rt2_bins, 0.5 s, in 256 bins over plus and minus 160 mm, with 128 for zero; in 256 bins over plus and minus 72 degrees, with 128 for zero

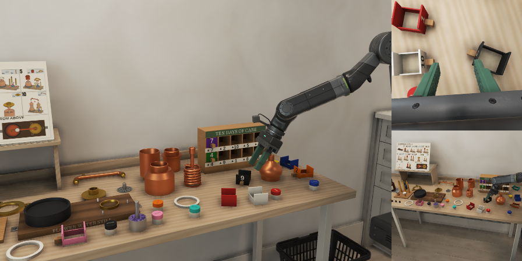R 406 457 97, 13 49 -86, 97 -25 1, 52. Base. Camera -592 1153 506, 89 -40 -23, -42 -91 0

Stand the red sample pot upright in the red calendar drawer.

0 58 103 111 129 128 183 135 128 128 128
